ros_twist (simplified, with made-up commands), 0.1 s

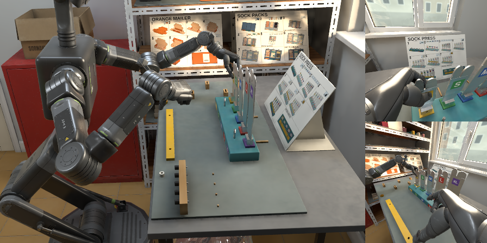R 392 -230 263, -11 56 -82, 88 43 18, 66, tips 15 -8 124, 17 103 125, 6 45 83, -10 40 66, -22 39 59. L 689 155 179, 3 -61 -79, -100 3 -6, 0, tips 16 -40 124, 24 -54 125, 7 -53 127, -10 -41 59, -20 -38 55. Base. Camera 332 -1367 807, 7 87 -48, 99 -10 -4

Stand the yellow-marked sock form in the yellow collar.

right_twist: {linear: {x: 0.000, y: 0.000, z: 0.000}, angular: {x: 0.00, y: 0.00, z: 0.00}}
right_gripper: {position: 0.072}
right_thumb: {thumb_x: 0.000, thumb_y: 0.000, thumb_z: 0.000}
right_index: {index_x: 0.000, index_y: 0.000, index_z: 0.000}
right_middle: {middle_x: 0.000, middle_y: -0.010, middle_z: -0.019}
right_ring: {ring_x: 0.000, ring_y: 0.000, ring_z: 0.000}
right_little: {little_x: 0.000, little_y: 0.000, little_z: 0.000}
left_twist: {linear: {x: 0.000, y: 0.000, z: 0.000}, angular: {x: 0.00, y: 0.00, z: 0.00}}
left_gripper: {position: 0.000}
left_thumb: {thumb_x: 0.000, thumb_y: 0.000, thumb_z: 0.000}
left_index: {index_x: 0.000, index_y: 0.000, index_z: 0.000}
left_middle: {middle_x: 0.000, middle_y: 0.000, middle_z: 0.000}
left_ring: {ring_x: 0.000, ring_y: 0.000, ring_z: 0.000}
left_little: {little_x: 0.000, little_y: 0.000, little_z: 0.000}
cmd_vel: {linear: {x: 0.000, y: 0.000}, angular: {z: 0.00}}
